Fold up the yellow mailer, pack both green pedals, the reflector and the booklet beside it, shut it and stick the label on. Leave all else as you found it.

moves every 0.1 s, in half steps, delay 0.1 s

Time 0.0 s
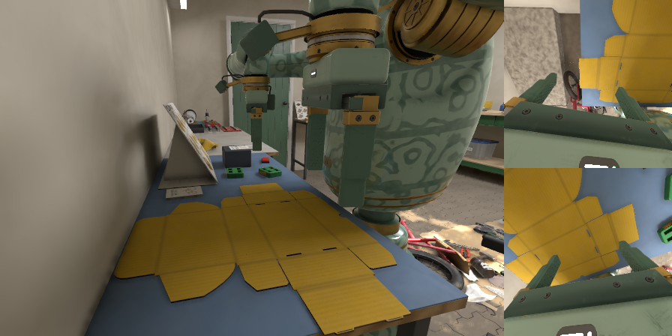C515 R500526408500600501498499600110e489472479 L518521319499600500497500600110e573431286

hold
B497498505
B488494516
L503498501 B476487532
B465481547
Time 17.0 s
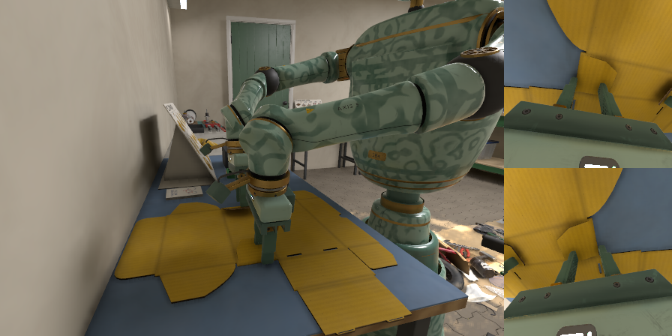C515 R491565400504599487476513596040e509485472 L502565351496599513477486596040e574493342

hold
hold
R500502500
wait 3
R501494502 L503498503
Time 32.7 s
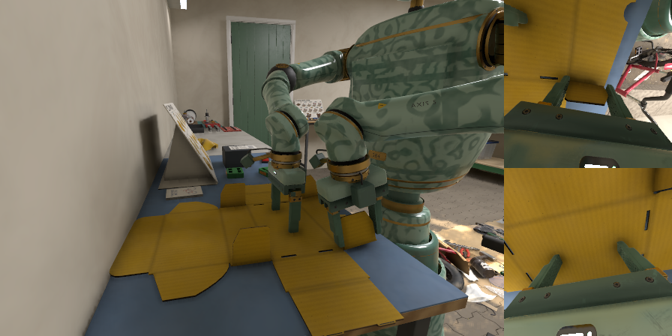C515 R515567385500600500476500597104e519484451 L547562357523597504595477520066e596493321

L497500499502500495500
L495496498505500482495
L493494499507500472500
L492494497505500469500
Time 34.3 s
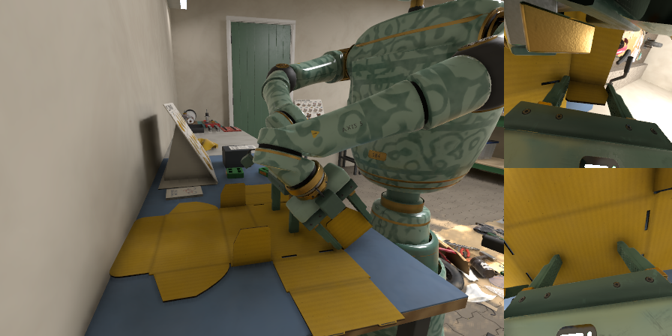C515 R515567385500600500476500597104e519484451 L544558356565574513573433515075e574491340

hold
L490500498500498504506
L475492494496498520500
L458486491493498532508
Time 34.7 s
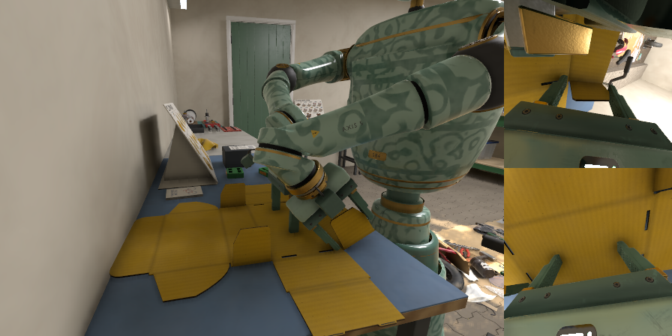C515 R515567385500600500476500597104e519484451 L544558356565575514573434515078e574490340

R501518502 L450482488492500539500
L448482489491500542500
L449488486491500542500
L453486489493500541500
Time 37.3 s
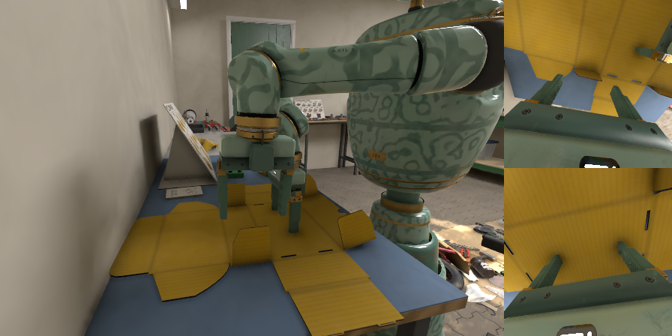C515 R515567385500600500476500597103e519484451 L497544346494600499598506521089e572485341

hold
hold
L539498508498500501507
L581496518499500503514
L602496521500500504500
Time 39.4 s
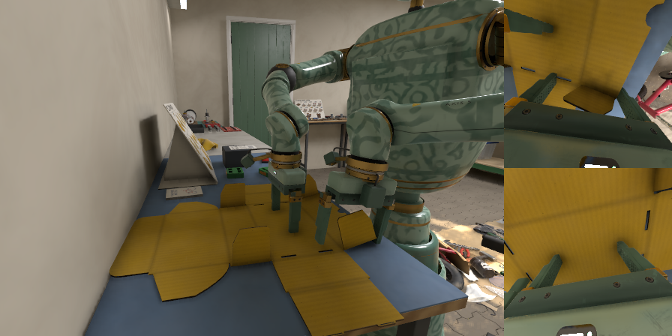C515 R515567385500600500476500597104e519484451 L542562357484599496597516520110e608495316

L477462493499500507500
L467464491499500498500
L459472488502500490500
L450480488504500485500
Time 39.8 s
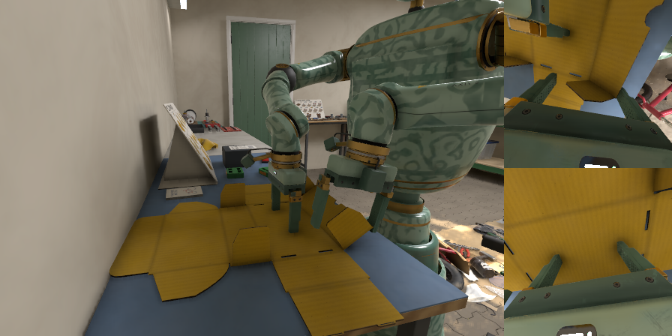C515 R515567385499600500476500597104e519484451 L538554356483598496596517520110e604491317

L446490488503500483500
L446498488502500481500
L451502490503500483500
L468502493
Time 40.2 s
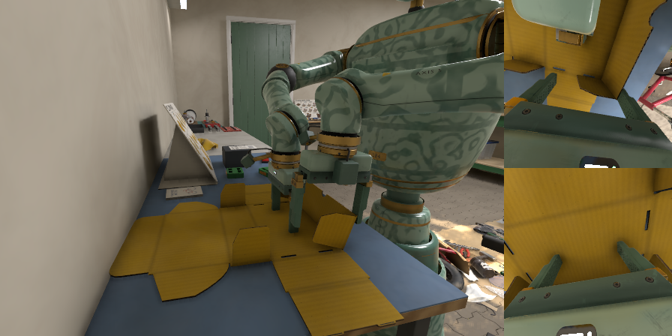C515 R515567385500600500476500597104e519484451 L528552353498600499598503521110e592489323

hold
L495500498
L496500500500500500500
hold
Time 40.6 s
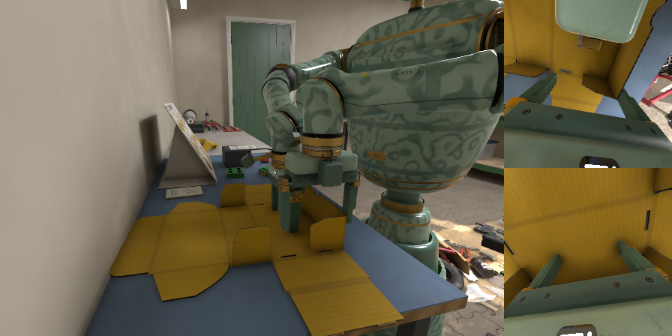C515 R515567385500600500476500597104e519484451 L525552353500600500598500521110e590489324

L497500499
hold
L497494499
L497462499
L489432496
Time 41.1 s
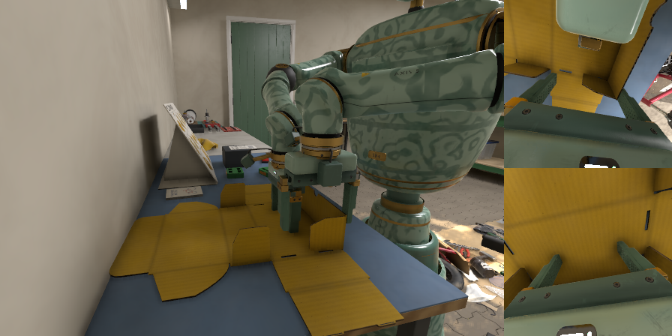C515 R515567385500600500476500597104e519484451 L525552353500600500598500521110e591487323

L459444488
L430478482500500500495
L414500476
L409504476499500503480
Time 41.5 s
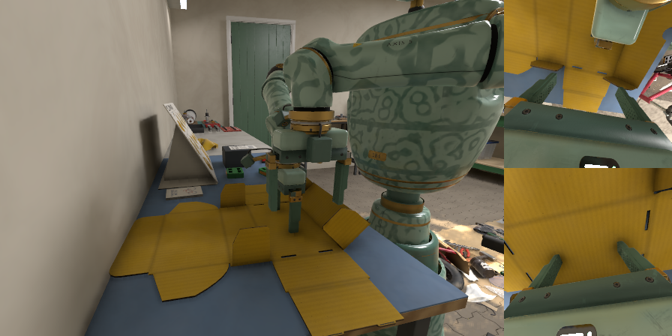C515 R515567385500600500476500597104e519484451 L515542350500600500598500521105e582484329

L410508478499500507500
L416512481498500510500
L446510488497500508500
hold
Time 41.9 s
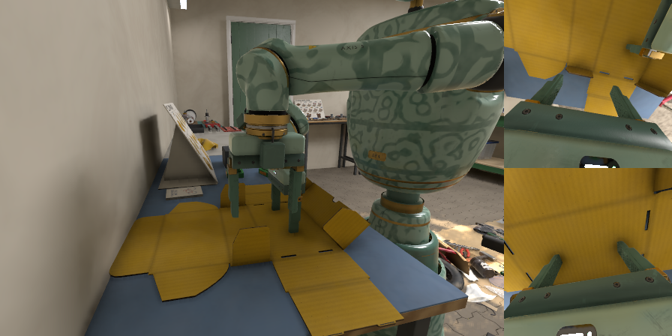C515 R515567385500600500476500597104e519484451 L498544346496600500598504521088e571484341

hold
hold
L495548498
L490590498501500502496
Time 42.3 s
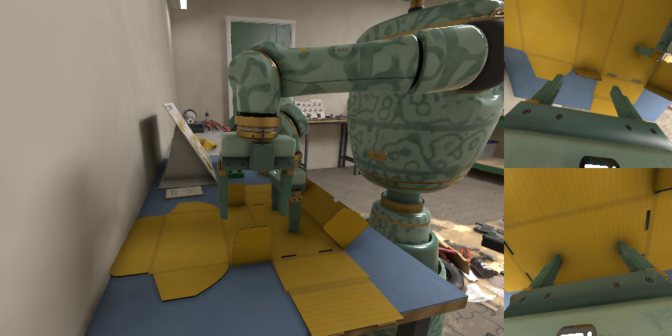C515 R515567385500600500476500597104e519484451 L497545346495600499598505521088e571486342

L493598499
L496576500
L498544501498500501500
hold
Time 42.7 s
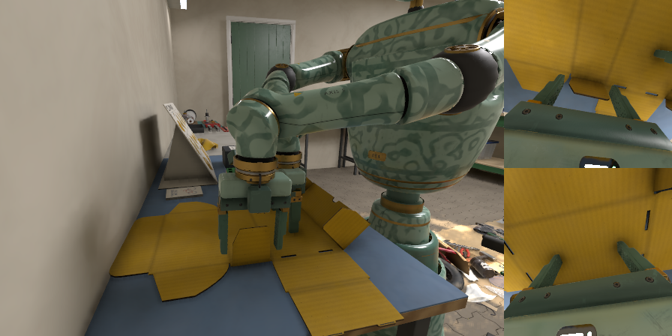C515 R515567385500600500476500597104e519484451 L496562346495600499598505521084e570493348

L499502498
L499502498500500500478
hold
hold
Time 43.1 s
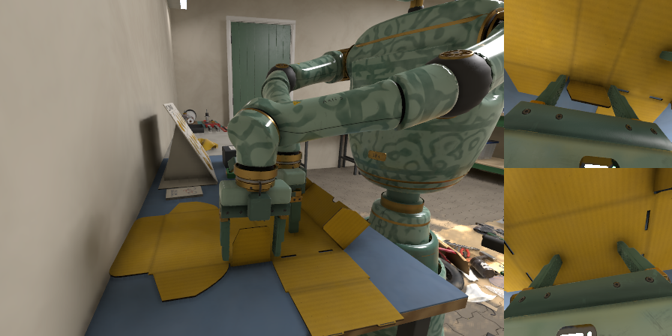C515 R515567385500600500476500597104e519484451 L496563346494600499598506521066e570493348

hold
L499500498499500503496
L500496500496500515500
L502492499495500531500e557504423
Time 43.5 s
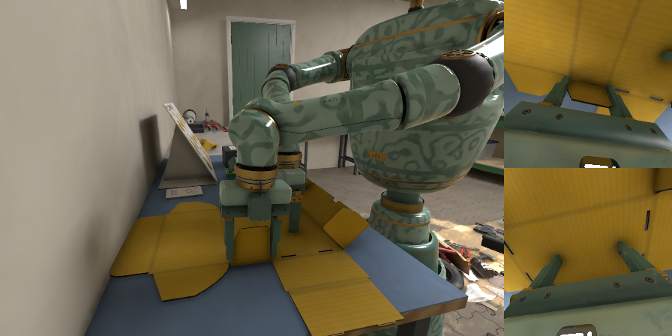C515 R515567385500600500476500597104e519484451 L496563346493600498598508521066e570493348

L506490499493500538500
L509490500493500538500
L509492500493500538500
L510492502493500538500
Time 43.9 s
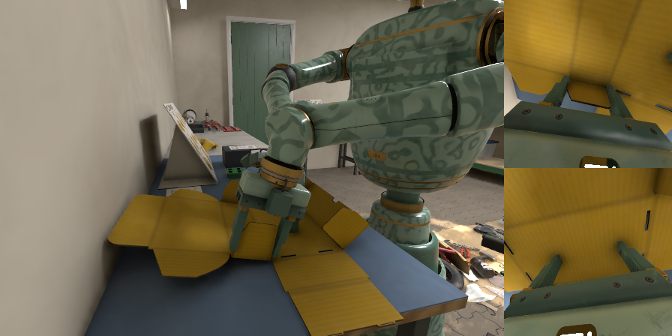C515 R515567385500600500476500597104e519484451 L497560346462592491590539519066e586495330

L510492502493500538505
L512494501493502538500
L512494503493502538500
L512496503492500535500
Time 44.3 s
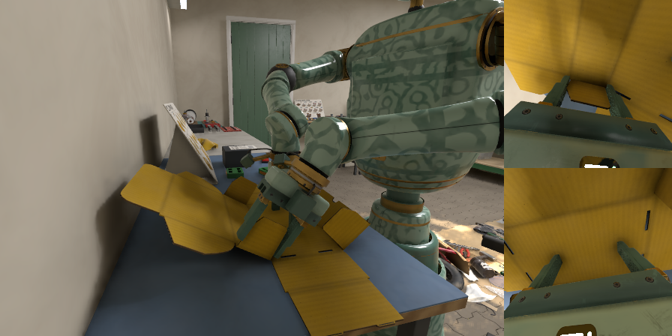C515 R515567385500600500476500597103e519484451 L499559346440579487577562517066e595499325

L508498503494500520500
L503502501499502503510
L497506499503502483504
L495508498507500468514
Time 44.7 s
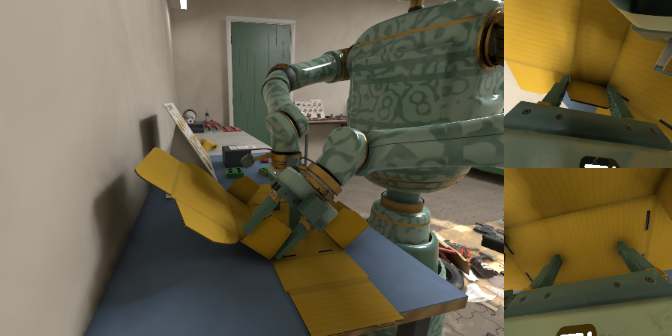C515 R515567385500600500476500597103e519484451 L499557346432572486571569515074e600502324

L495512498507500459500
L495508498507500459514
L497508497507500459500
L502512499509500458507
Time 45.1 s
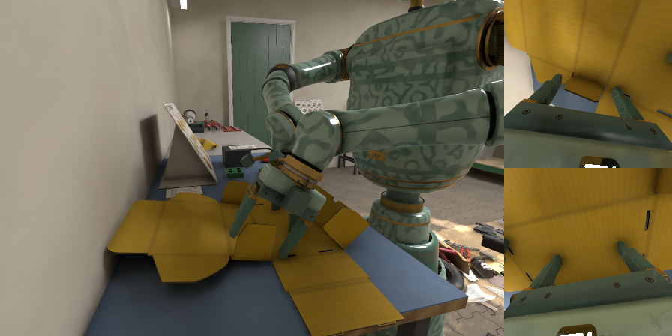C515 R515567385500600500476500597103e519484451 L499559346457590490588544519094e589496327

L505502502508500461500
L511496504507500464500
L508494503505500478500
L501498502503500492500
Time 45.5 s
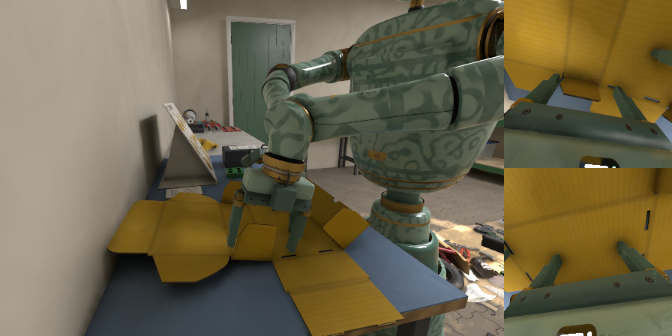C515 R515567385500600500476500597103e519484451 L501559347479598495595522520100e582493332

hold
hold
L499506498500500496500
L504510498501500493500
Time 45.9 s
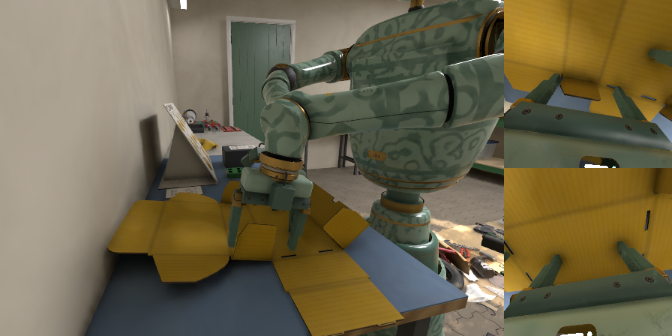C515 R515567385500600500476500597103e519484451 L501559347480598496596520520100e581492333

L504504500501500493500
L509494500502500490500
L519474502503500483500
L531458505505500478500
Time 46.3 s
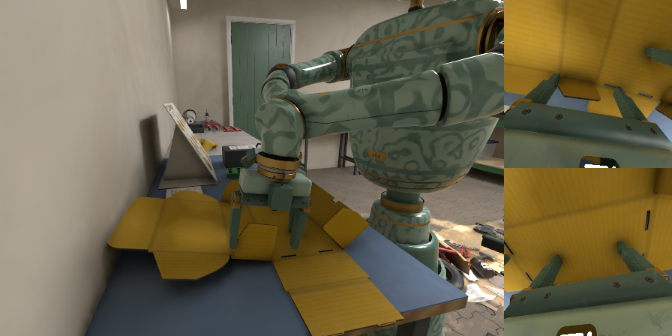C515 R515567385500600500476500597103e519484451 L503558347489599498597512521101e579491335

L541456507505500473500
L545462508504500471500
L551472510504500471500
L555480510506500471500
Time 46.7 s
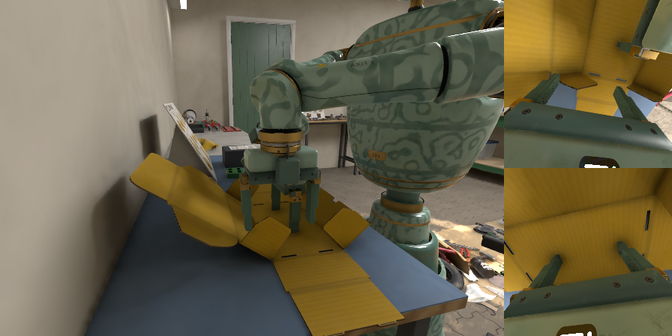C515 R515567385500600500476500597103e519484451 L510549349503600500598497521101e578486334

L557490509508500470500
L554500508506500471500
L536506506504500480500
hold
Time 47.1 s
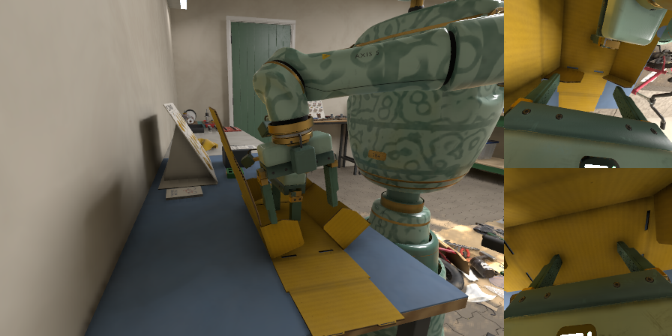C515 R515567385500600500476500597103e519484451 L520545351520598504596480520100e578483332

L506510499501500493500
hold
L504512500
R501516502
R501500502
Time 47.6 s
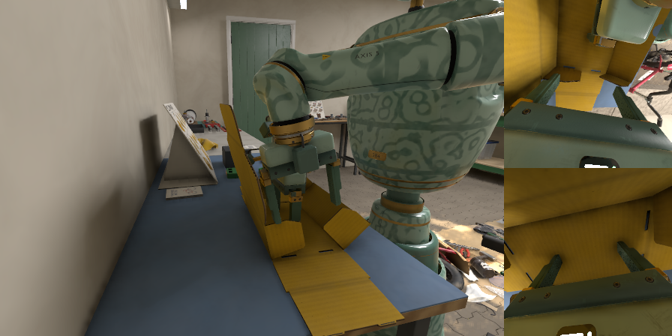C515 R515567385500600500476500597103e519484451 L521545351521598504596479520100e579483332

R503480501
R518444496498504510500
R539416493495506522497
R564426490495506527500
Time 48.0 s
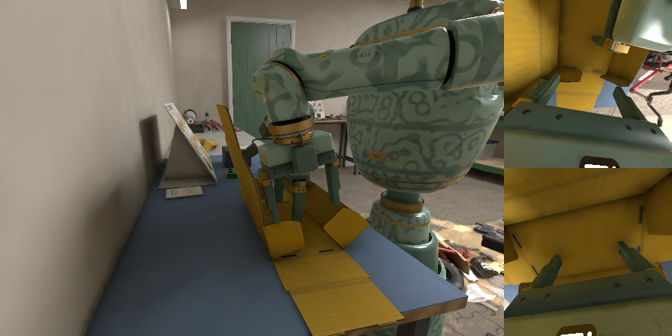C515 R518559384495600499477500597104e518480452 L520545351521598504596479520100e579482332

R584452487494506525500
R599476485493506523500
R604490487495506522500
R604498487495506522500
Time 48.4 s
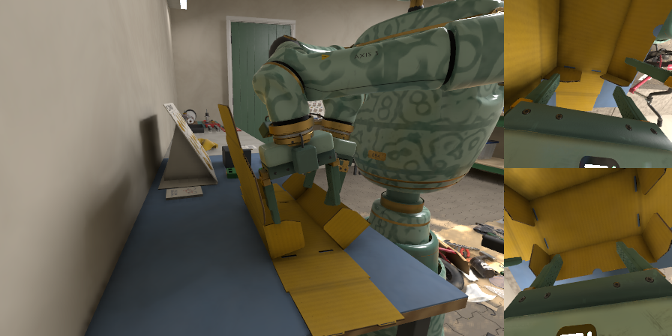C515 R539550381474596494482501598101e524465443 L520545351521598504596479520100e579482332

R600506487494506520500e559514442
R567538487496504515500e536572468
R528570489e516612492
R493560490499502503500e501594511
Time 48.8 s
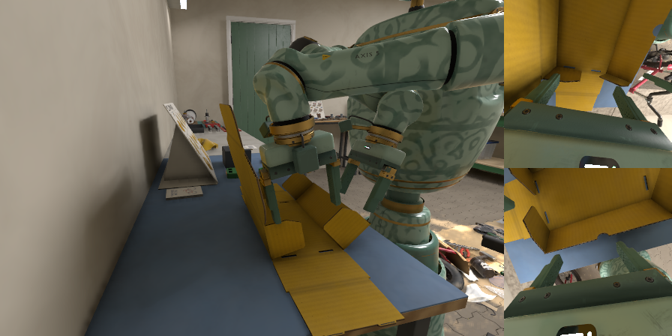C515 R553555379464593493485502599101e532470435 L520545351521598504596479520100e579482332

R472524491e491546518
R464490493
R464474494
R462472493
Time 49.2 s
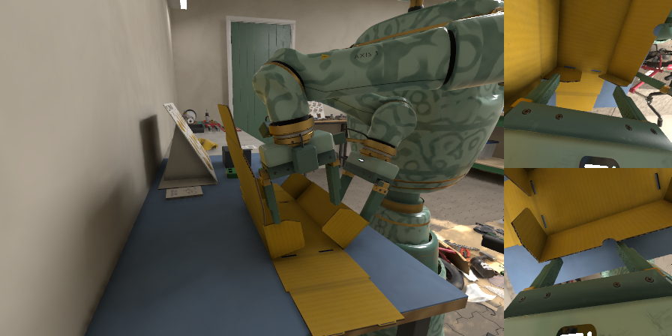C515 R548558377463593492486502599101e531481437 L520545351521598504596479520100e579482332

R459476493
R471484494
hold
hold
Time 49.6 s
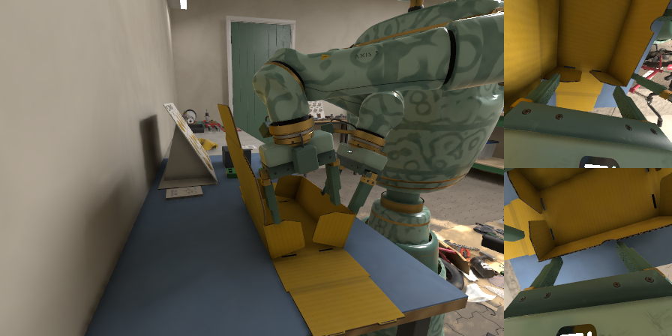C515 R542554376463593492485502599101e528478439 L520545351521598504596479520100e579482332

hold
L506518499500500504500
L508526498497500517500e531510472
L510530498496500524500
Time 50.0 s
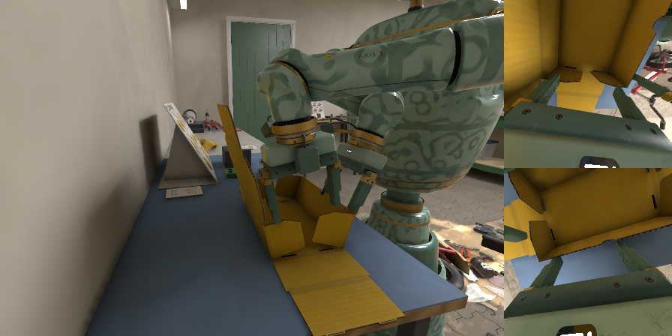C515 R542554376463593492485502599101e528478439 L520546351516599503597484520100e580483331

L508530498495498522500
L507528501498498514500
L507526501500500504482
R510502502 L506528499
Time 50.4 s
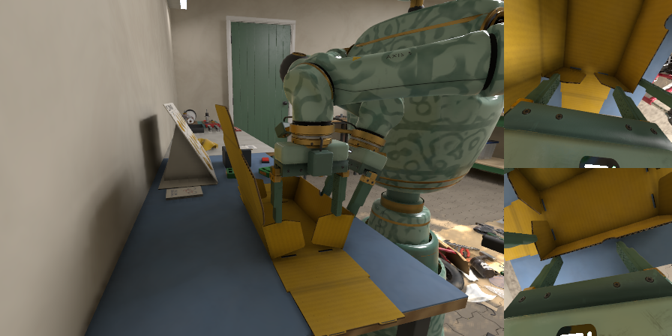C515 R542554376463593492485502599101e528478439 L521548351500600500598500521085e588485325

R525500511 L506526499500500500479
R525500544 L506526499500500500500
R515498579 L504518500500500500505
R499500598502498495500 L502518510
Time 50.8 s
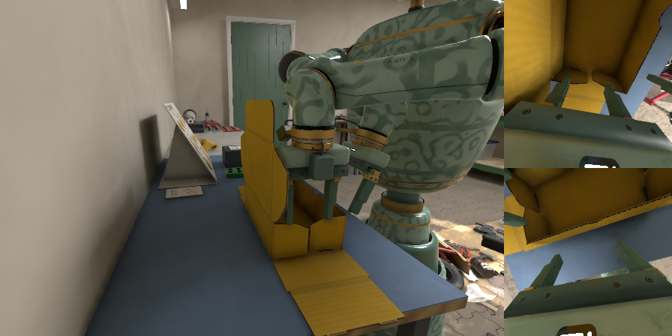C515 R546554385463593492486503599101e525476442 L521549351499600500598501521066e588485324

R487500601504496489486 L501518522499500498513
R478500600507496486500 L499518531
R474502600506496484480 L500520529
R473502599506496484500
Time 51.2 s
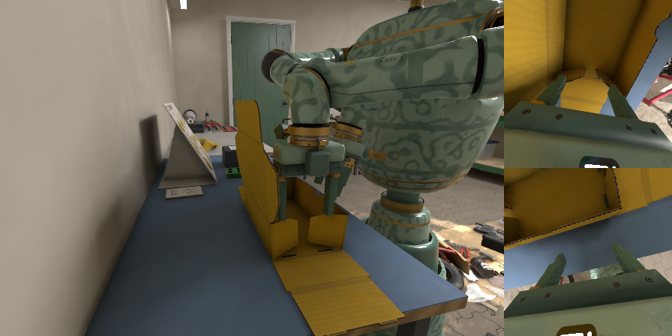C515 R543554403470595493483502599073e516474454 L520549355500600499598500521079e586485326

R471502599506496484484
R470502598506496484500 L503516507
R465502596506496484483e472502621
R450504587506498484500e484506622
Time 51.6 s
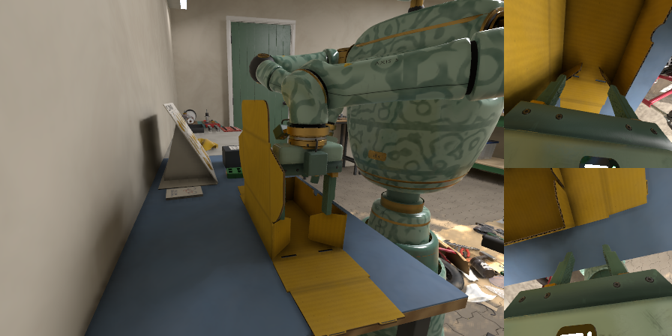C515 R536554426483598495480501598036e505473483 L520549356500600499598501521079e585485326

R435506579507498486488
R422508565505498487500
R414508553504500489491
R412510547504502489500
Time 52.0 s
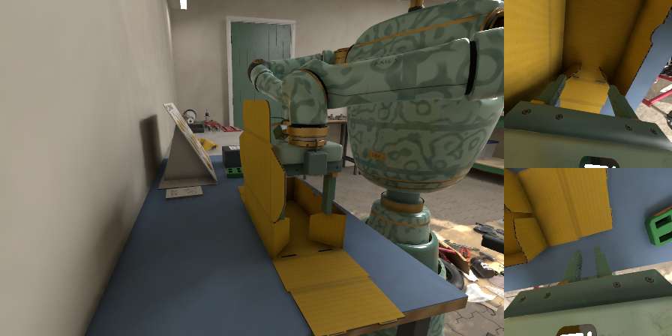C515 R523555439491600498479500598015e504474501 L520549356500600499598500521079e585485327

R412512547502500490485
R418524542502500490500
R431532536503500492500
R459522521
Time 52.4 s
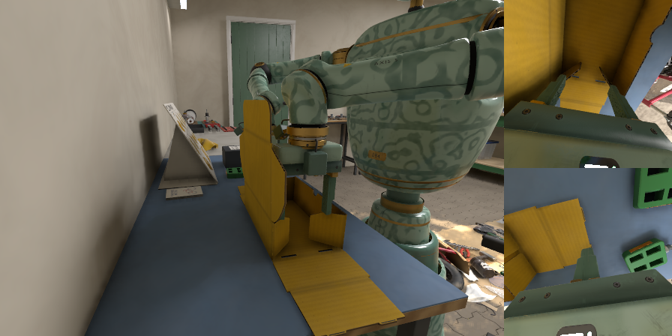C515 R505559448499600500479500598000e507475514 L520549356500600499598500521079e585485327

R484508508
hold
hold
R496512500500498500500
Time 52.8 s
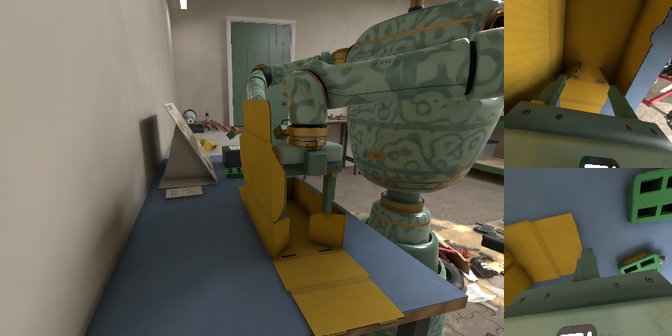C515 R502561450500600500479500598000e507476516 L520549356500600499598500521079e585485327

R491524500
R493532499500498500500
R497530499
R501520493
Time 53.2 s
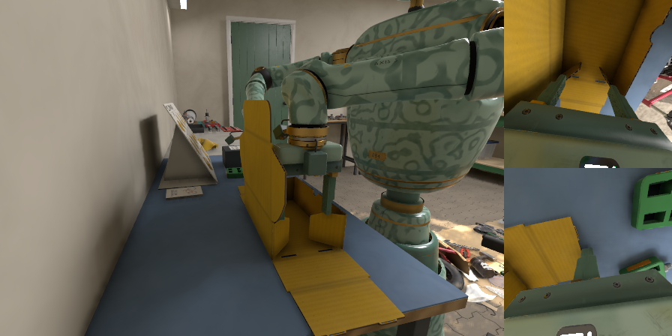C515 R500567450500600500478500597000e507480514 L520549356500600499598500521079e585485327

R503506488497500499500
R502494490486500498500
R503484492473500495500
R504474489465500492500
